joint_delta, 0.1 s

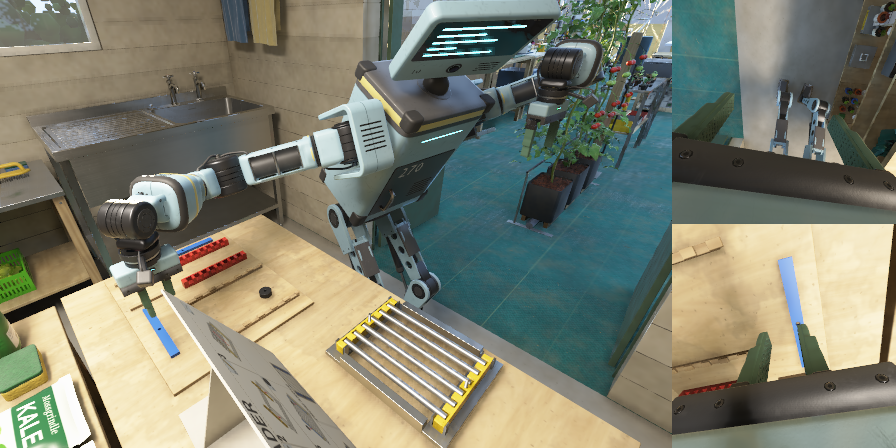R joints -38 59 84 75 76 -100 -53, 123 -791 85, 0 1 -100, 11 -99 -1, 32. L joints 148 46 -87 127 -59 97 -97, 352 175 275, 0 0 -100, 0 -100 0, 110. Torso joints 377. Base. Camera 782 -807 597, -70 50 -51, 59 81 -2

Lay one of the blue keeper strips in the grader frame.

R499510499451492514462500 B500500500
